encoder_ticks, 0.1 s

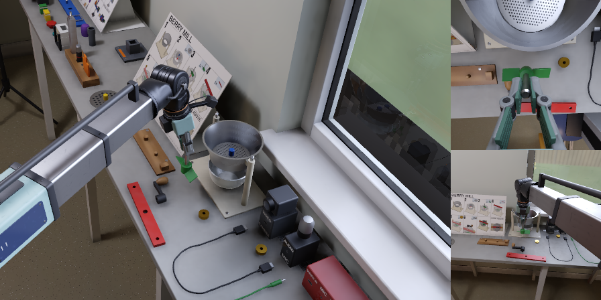R joints 58 93 135 135 -7 -81 32, 434 -676 173, 0 -24 -97, -100 -1 0, 11. Torso joints 662. Camera -517 -208 1089, 64 -40 -65, -45 -89 9
2711,3110,135,135,1964,1122,2409,11,662

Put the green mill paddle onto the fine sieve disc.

2714,3181,142,142,1965,1051,2397,0,662
